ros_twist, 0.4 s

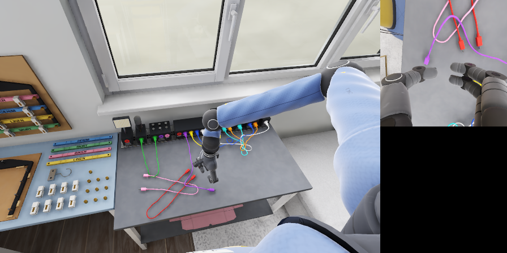R 534 -204 79, -7 -2 -100, 99 15 -8, 24, tips 0 -24 159, 15 23 160, -15 23 160. Base. Head -16 49. Camera 132 38 961, 63 -21 -75, -28 -96 3

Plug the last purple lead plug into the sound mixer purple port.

twist: {linear: {x: -0.122, y: -0.018, z: -0.032}, angular: {x: -0.03, y: -0.17, z: -0.68}}
gripper: {position: 0.025}
thumb: {thumb_x: 0.000, thumb_y: 0.000, thumb_z: 0.000}
index: {index_x: 0.000, index_y: 0.000, index_z: 0.000}
middle: {middle_x: 0.000, middle_y: 0.000, middle_z: 0.000}
cmd_vel: {linear: {x: 0.000, y: 0.000}, angular: {z: 0.000}}
head: {pan: 0.00, tilt: 0.00}
